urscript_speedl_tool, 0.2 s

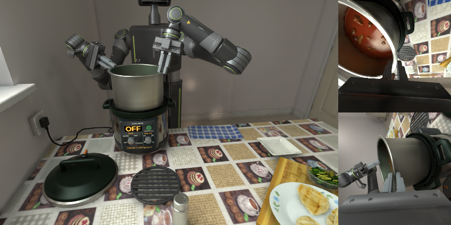R -246 161 829, 84 43 -34, -41 90 14, 8. L -26 161 752, -26 93 -28, 94 17 -30, 12. Camera 1281, 0 42 91, 100 0 0

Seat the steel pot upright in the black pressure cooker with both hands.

speedl(in_tool([0.001, 0.012, 0.008, 0.00, 0.00, 0.00]), a=5) # right
rq_move(255) # right
speedl(in_tool([0.006, 0.001, 0.015, 0.00, 0.00, 0.00]), a=5) # left
rq_move(255) # left
